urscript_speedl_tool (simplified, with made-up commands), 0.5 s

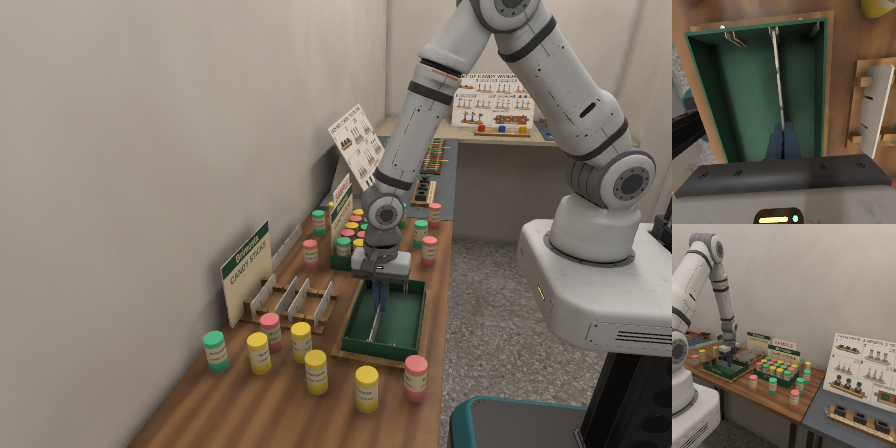R 73 533 673, 0 100 0, -96 0 27, 1. Base. Camera 569, -2 45 89, 100 4 0

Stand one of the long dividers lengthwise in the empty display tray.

speedl(in_tool([0.000, 0.000, 0.000, 0.00, 0.00, 0.00]), a=5)
rq_move(208)
set_base([0.000, 0.000, 0.000])
